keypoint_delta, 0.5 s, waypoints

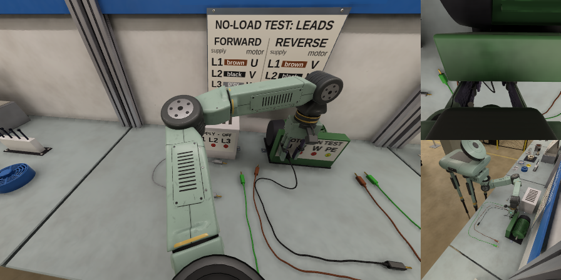R 287 390 390, 0 100 0, 99 0 -12, 34. Base. Head 7 40. Camera 477, 0 64 77, 100 0 0

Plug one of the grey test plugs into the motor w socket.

R484473441497501509501501488 B500500500
